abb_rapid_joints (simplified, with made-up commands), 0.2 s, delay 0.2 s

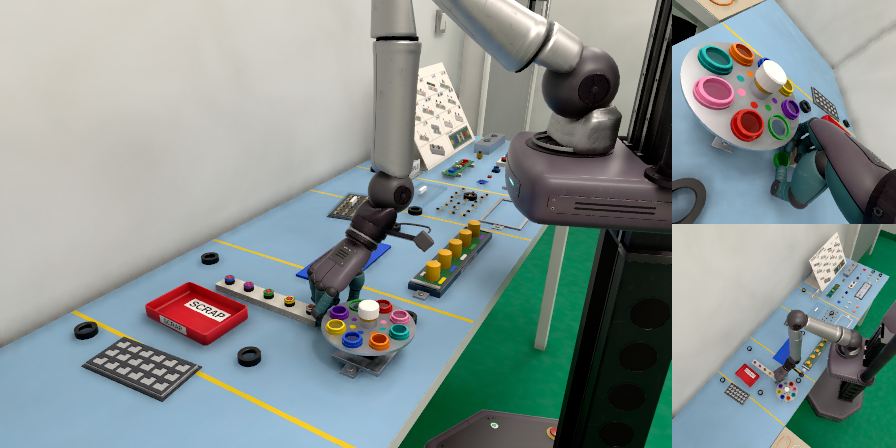R joints -12 59 10 120 -20 -34 -23, 427 207 1, 12 -5 -99, 57 82 3, 11, tips 17 28 107, 18 64 108, 6 44 65, -10 41 58, -21 40 53. Torso joints 756. Base. Camera 278 955 517, 18 -90 -41, -98 -19 0
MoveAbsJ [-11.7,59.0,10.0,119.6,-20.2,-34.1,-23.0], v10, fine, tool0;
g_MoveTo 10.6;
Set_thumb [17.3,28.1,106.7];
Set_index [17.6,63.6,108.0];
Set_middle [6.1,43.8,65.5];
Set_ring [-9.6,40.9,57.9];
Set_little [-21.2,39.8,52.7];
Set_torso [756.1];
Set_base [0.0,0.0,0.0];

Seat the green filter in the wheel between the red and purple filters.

MoveAbsJ [-2.3,58.5,19.9,120.8,-12.6,-30.5,-36.8], v200, fine, tool0;
g_MoveTo 0.0;
Set_thumb [18.0,30.0,105.3];
Set_index [18.7,57.6,105.4];
Set_middle [6.1,44.8,62.8];
Set_ring [-10.6,42.1,56.5];
Set_little [-21.1,40.6,51.4];
Set_base [-0.1,0.0,0.0];
